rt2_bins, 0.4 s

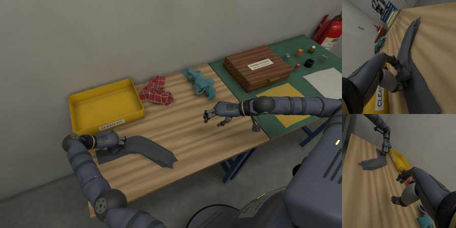R 461 -157 143, 27 26 -93, 66 65 38, 50, tips 15 15 125, 24 79 126, 6 80 125, -10 40 66, -21 39 60. L 666 252 33, 20 -23 -95, 26 95 -17, 50, tips 15 -14 125, 23 -79 125, 6 -79 125, -10 -40 66, -21 -39 59. Base. Camera 159 264 875, 49 -32 -81, -56 -83 -1

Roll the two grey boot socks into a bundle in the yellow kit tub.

0 128 128 128 128 128 128 123 128 128 128 128 128 128 128 128 128 128 128 128 128 128 128 125 135 151 128 128 128 122 128 128 128 128 128 128 128 128 128 128 128 128 128 128 128 128 128 128
